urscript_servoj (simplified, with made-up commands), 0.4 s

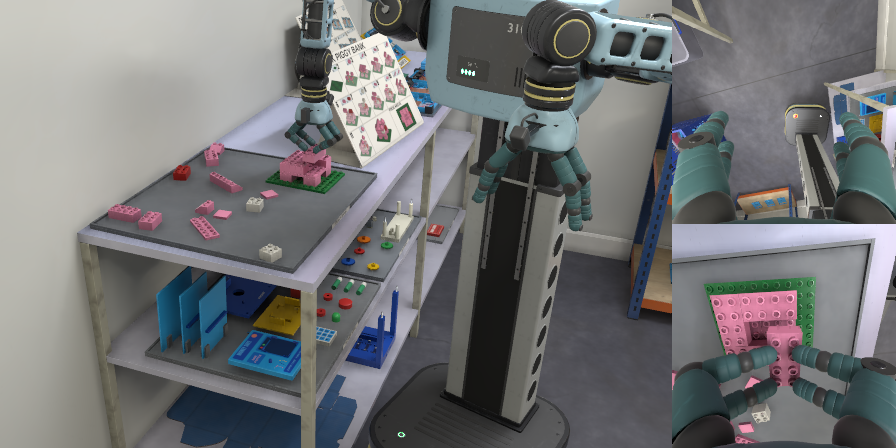R joints 19 136 -103 138 65 -10 -84, 59 -461 90, 0 0 -100, -18 98 0, 12, tips 19 -13 108, 19 15 109, -19 16 109, -19 -14 109. L joints 106 48 -94 91 -79 98 -47, 505 236 328, 0 0 -100, 0 -100 0, 112, tips 19 66 131, 19 -66 131, -19 -66 131, -19 66 131. Torso joints 758. Base. Camera 1358 523 728, -73 -51 -45, -58 81 2
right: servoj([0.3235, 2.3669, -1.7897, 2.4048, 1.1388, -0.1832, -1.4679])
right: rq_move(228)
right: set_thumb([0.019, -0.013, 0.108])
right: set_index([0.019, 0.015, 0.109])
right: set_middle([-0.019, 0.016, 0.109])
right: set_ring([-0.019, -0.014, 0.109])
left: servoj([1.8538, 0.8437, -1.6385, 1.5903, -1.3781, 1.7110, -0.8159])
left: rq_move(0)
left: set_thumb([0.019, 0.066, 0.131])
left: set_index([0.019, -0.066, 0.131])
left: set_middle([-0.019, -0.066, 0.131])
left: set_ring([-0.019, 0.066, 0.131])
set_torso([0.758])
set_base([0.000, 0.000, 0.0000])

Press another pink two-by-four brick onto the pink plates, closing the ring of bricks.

right: servoj([0.3812, 2.3460, -1.8437, 2.3956, 1.0532, -0.2085, -1.4578])
right: rq_move(255)
right: set_thumb([0.019, -0.009, 0.106])
right: set_index([0.019, 0.007, 0.103])
right: set_middle([-0.019, 0.009, 0.104])
right: set_ring([-0.019, -0.006, 0.103])
set_base([0.000, 0.000, 0.0004])
